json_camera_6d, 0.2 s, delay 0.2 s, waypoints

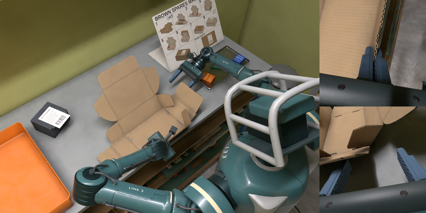R 86 -99 1425, -69 72 -4, -65 -60 46, 80. L 26 154 1254, 19 0 98, 63 77 -12, 3. Base. Camera 1131, 1 -62 -79
{"right": {"position": [0.086, -0.099, 1.425], "rotation": [-0.309, -0.343, -0.887, -0.652, -0.603, 0.460], "gripper": 0.080}, "left": {"position": [0.026, 0.154, 1.254], "rotation": [0.758, -0.636, -0.147, 0.625, 0.772, -0.117], "gripper": 0.003}, "base": [0.000, 0.000, 0.000]}

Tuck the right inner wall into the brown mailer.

{"right": {"position": [0.027, -0.075, 1.412], "rotation": [-0.273, -0.381, -0.883, -0.649, -0.604, 0.462], "gripper": 0.110}, "left": {"position": [0.029, 0.156, 1.261], "rotation": [0.773, -0.625, -0.107, 0.613, 0.780, -0.127], "gripper": 0.000}, "base": [0.000, 0.000, 0.000]}
